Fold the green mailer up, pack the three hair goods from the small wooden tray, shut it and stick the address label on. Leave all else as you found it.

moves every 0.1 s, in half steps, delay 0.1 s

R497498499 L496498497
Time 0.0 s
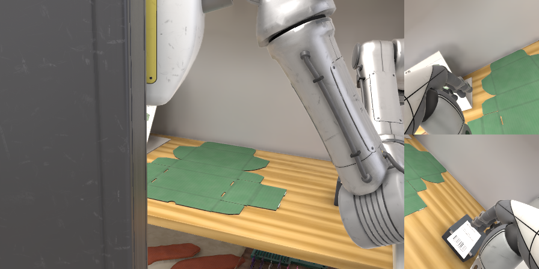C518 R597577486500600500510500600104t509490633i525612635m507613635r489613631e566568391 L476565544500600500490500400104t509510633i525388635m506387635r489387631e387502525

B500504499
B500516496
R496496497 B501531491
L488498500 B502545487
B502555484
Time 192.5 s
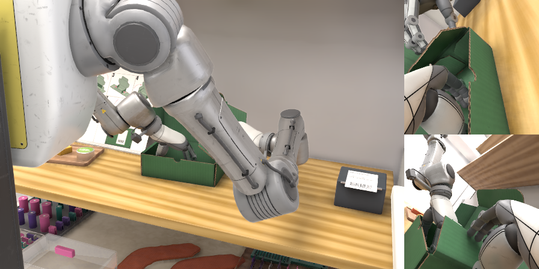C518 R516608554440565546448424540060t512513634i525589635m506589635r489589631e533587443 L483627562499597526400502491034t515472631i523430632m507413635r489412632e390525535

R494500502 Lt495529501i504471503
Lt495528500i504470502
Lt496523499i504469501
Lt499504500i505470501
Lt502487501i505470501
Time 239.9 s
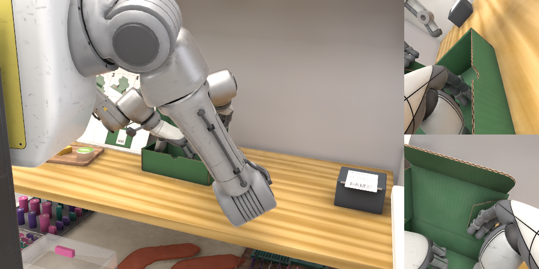C518 R507597563471592526546490588073t511505634i526593636m507595635r488597632e523591449 L483627569506597525401504509065t512490634i525408635m507408635r488407632e390528535

R514498461493498503500i499502500 Lt500503500
R512498436491500504500 L497530497
R517496434491500504500
R545494439485500506500i500502499
R569492448481500511500 Li502490500
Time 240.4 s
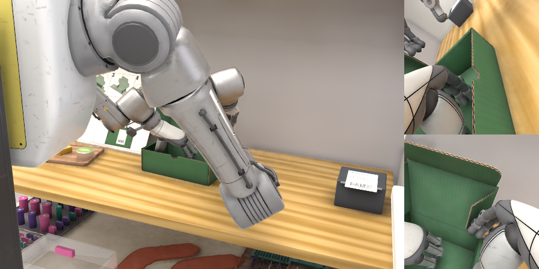C518 R510597554469593521545495589075t511505634i525596636m507597635r488597632e527591443 L483627569506597525400504509065t512489634i525408636m507408635r488407632e390528535

R556494469484500509500
Ri500499500 Lt499504500
R504500498
hold
hold
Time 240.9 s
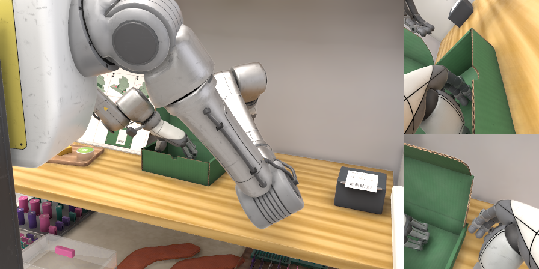C518 R520595547464592512545506589075t511505634i525596635m507597635r488597632e534588440 L483627569506597525400504509066t512490634i525408636m507408635r488407632e390528535

Lt499504499
R504500500501496497500t501504500i500496500m500498500r500498500 L497524497t499506499i502487499m500498500r500498500
R517494493505486487500t501507500i500493500m500494500r500495500 L497506497i502486499
R526490484508476479500t502510500i500490500m500491500r500491500 L497480497t500499500i501498500m500503500r500502500
R527488477508472473500t501505500i500494500m500489500r500489500 L496438491t501494501i500505500m500505500r501504499
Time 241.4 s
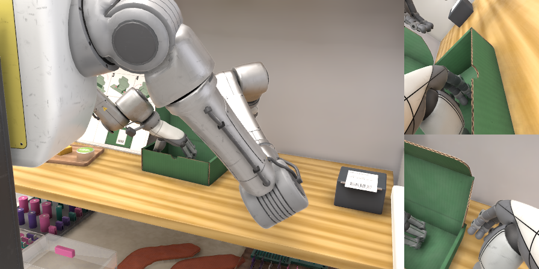C518 R522595546469594512540502592066t512510634i525591635m507593635r488594632e535587438 L482627569506597525400504509076t511494633i526399635m507407635r488406632e389528535

R521486473507474471500t501505500i500495500m500495500r500495500 L487404486501496502500i499513500m500505500
R510490474507474471500t501504500i500496500m500495500r500495500 L471396484496490500500t501495500i499505500m500504500r500505500
R504492479506476469500 L456410489489484496500t501496500i500504500m500502500
R504498483505478467500t500501500i500499500m500499500 L445434498484476494500t500498500i500502500
R503500486503480471500t500510499i500494499m500497499 L440456502480472494500t501481498i499513499m500506499
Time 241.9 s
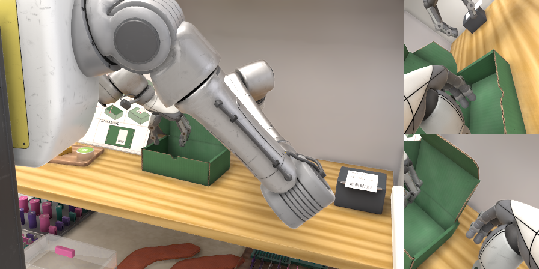C518 R528593541492599513516489598050t513517634i525583635m507584635r488584632e544581430 L477605567505598522400505500058t513486634i525410635m506413635r488412631e383507539

R500500491502488484500t500501500i500499500m500499500 L438470503480470494500t500499500i500502500m500501500
Rt500505500i500497500m500498500 L436476504482470493500
Rt499497501i500503501m500501501 L435478506483468492500m500497500
R497498497500500500500m500501500 L435478511486468493500m500498500e439492500
L437482514489466494500
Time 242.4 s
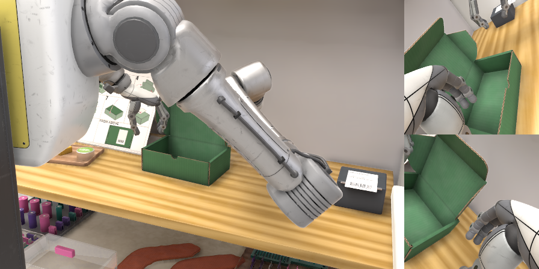C518 R529593540501599514508486599045t514521634i525582635m507583635r488584632e546579428 L461598568508599507405509472055t513484634i525413635m506414635r488413632e364502541

L439484520493466494500
L442486527498464494500
L446486536503464497500
L453490547503464497500
R499498498 L462492549503468497500
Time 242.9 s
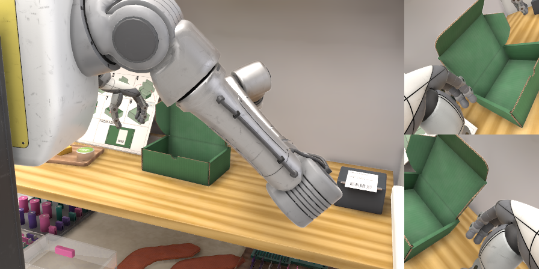C518 R529593539501599514508486599048t513519634i525583636m507583635r488584632e546579428 L447594575510599507419512443055t513485634i525413635m507413635r488413632e348502539

L479496531
L494496511502494499500
L499498498
hold
L487502499501504502500
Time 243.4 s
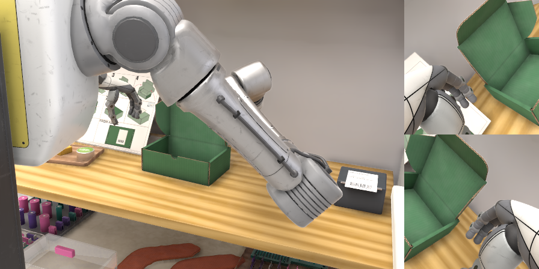C518 R529593539501599513508487599048t513519634i525583636m507583635r488584632e546579428 L443593581511599509426514434055t513485634i525413635m506413635r488413632e344504539

L452512510504512505500
L417520519505520507500
L398524522505526507500
L397524523506526508500
L398524522506526508500
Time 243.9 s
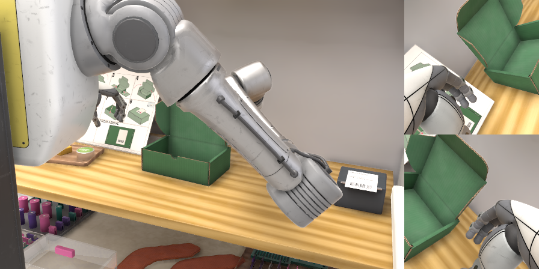C518 R529593539501599514508486599048t513519634i525583636m507583635r488584632e546579428 L427598585508599511416512447055t513485634i525413635m507413635r488413632e335504537

L401524523506526508500
L401524523506526508500
L401524523506524508500
L400524521506524508500
L400524521506524508500e468524486
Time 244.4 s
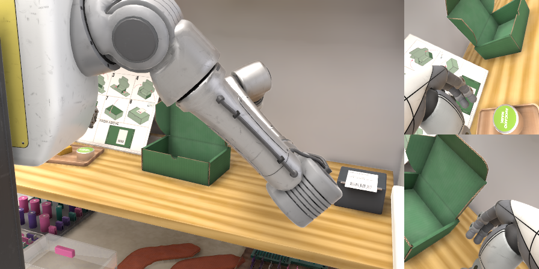C518 R529593539501599514508486599048t513519634i525583636m507583635r488584632e546579428 L401604592503599516406508468055t513485634i525413635m507413635r488413632e323505532

L402524521506526508500e472530486
L400526521506526508500e480526489
L401524523505524507500
L400524521506524508500
L402524521506524508500
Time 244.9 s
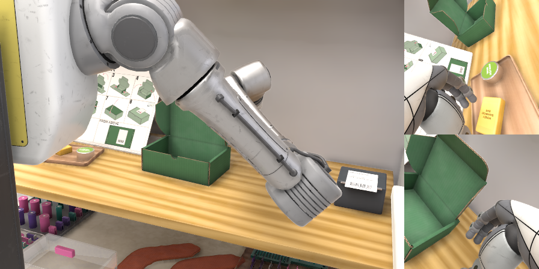C518 R529593539501599514508486599048t513519634i525583636m507583635r488584632e546579428 L376611598501598521401503490055t513485634i525413635m507413635r488413632e315511528

L415520520506522508500
L450512511504514505500
L484502503
hold
hold
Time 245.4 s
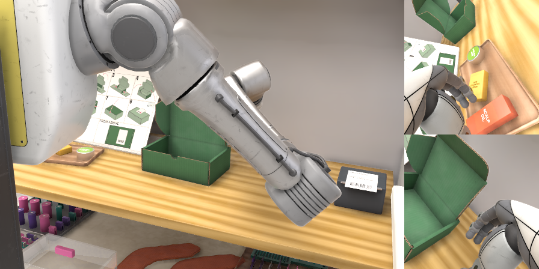C518 R528593540501599513508487599048t513519634i525583636m507583635r488584632e546579428 L362615602500597524400499504056t513485634i525413635m506413635r488413632e313516527

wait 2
L501498497
hold
L502498499
hold
L501498497
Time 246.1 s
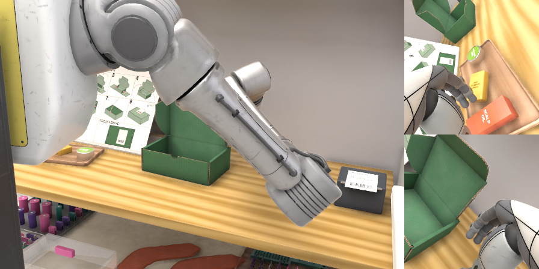C518 R529593539501599513508487599048t513519634i525583636m507583635r488584632e546579428 L362614602499597524400499503056t513485634i525413635m506413635r488413632e314516527

hold
L504512494
L508534492
L509544492
L505538496t500499500i500501500r500501500
L501526497t501495500i500504500m500504500r500504500
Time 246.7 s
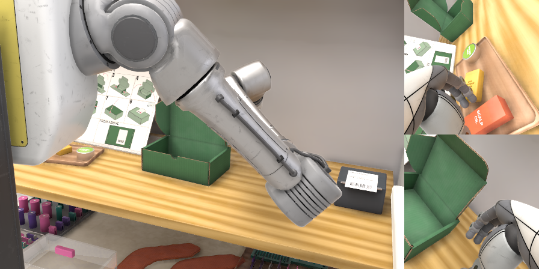C518 R529593539501599513508486599048t513519634i525583636m507583635r488584632e546579428 L363620601499597524400499503056t513485634i525413635m506413635r488413632e315520527

L500518496i500505500m500505500r500505500
L500510496t501495500i500505500r500505500
Lt501496500i500505500m500505500r500505500
Li500505500m500505500r500505500
Lt501496500i500505500m500505500r500506500
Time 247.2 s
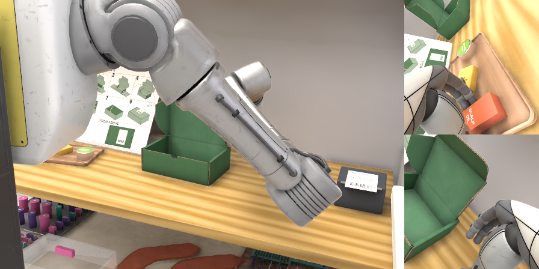C518 R529593539501599514508486599048t513519634i525583636m507583635r488584632e546579428 L363624601499597524400498503046t513481634i525420635m506418635r488419632e316524527

Lt501495500i500505500m500505500r500506500
Li500505500m500505500r500506500
Lt501494500i500505500m500505500r500506500
Lt501494500i500505500m500505500r500506500
Lt501493500i500505500m500505500r500506500
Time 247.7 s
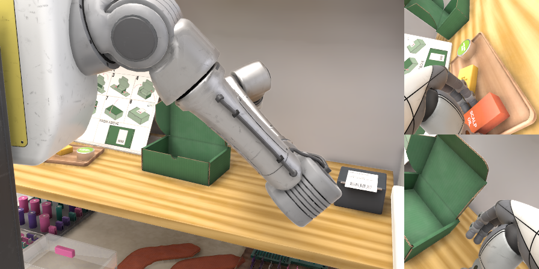C518 R529593539501599513508486599048t513519634i525583636m507583635r488584632e546579428 L363624601499597524400498503037t513480634i525427635m506427635r488427632e316523527

Lt501496500i500505500m500505500r500501499
Lt501497499i500501500m500505500
Lt501492499i500502500m500500499r500502499
Lt502486498i499504499m500500499r500501500
L499502498t502481497i499507498m500501499
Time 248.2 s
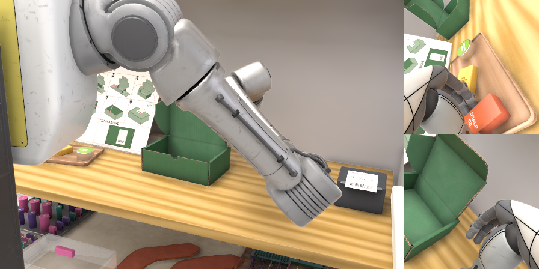C518 R529593539501599513508486599048t513519634i525583636m507583635r488584632e546579428 L363624601499597524400498503034t513481634i525431636m506431636r488431631e316523527

L501498497t502481497m500503499r500501500
L501488497t502482497i499508498m500504499r500502499
L501474497t501484497i499509497r500503499
L505442496t501487498i499508498
L509410492t501489498i499507498r500502499
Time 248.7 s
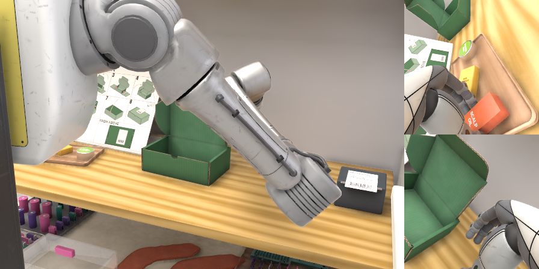C518 R529593540501599513508487599048t513519634i525583636m507583635r488584632e546579428 L363622601499597524400498503031t514478634i525431636m507430635r488430631e315522527

L536410482500502500500t501487498i499507498
L572440469500506500500t501485497i499508497
L596470460500508500500t501484497
L605482456500510500500t501484497
L605488455498510501500t501484497i499509498e545478524
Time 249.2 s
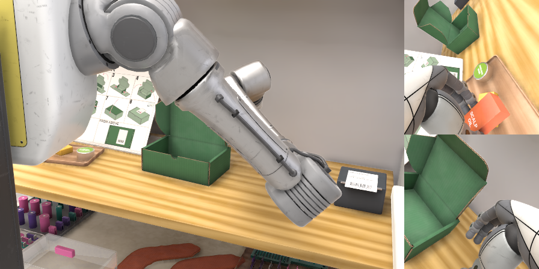C518 R529593539501599513508486599048t513519634i525583636m507583635r488584632e546579428 L376606596500597525400498506031t514478635i525431635m507430635r488431631e315507528

L605488455499510498500t501484497e550482524
Re504498505 L605488455499508498500t501484497e552486525
L605488455500508500500t501484497
L605486457500510500500t501484497m500505498
L602492454500510500500t501484497
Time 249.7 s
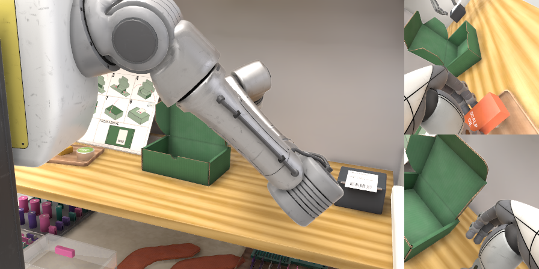C518 R529593540501599514508486599048t513519634i525583636m507583635r488584632e547578428 L404604585502597524401498514031t514478635i525431636m507430635r488431631e327502533

L603488455499508498500t501484497
L605488455499508498500t501484497
L605488455500510500500t501484497
L605488455502510499500t501484497
L603488455502508499500t501484497
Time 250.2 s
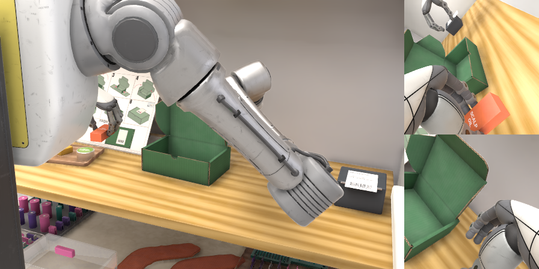C518 R529593539501599513508487599048t513519634i525583636m507583635r488584632e547579428 L431602574503597523402498522031t514478635i525431636m507431635r488431631e344499539

L604490457499508498500t501484497
L604492464499510498500t501484497
L608496473500510500500t501484497
L609500479502510499500t501484497
L609500481501510497500t500484497
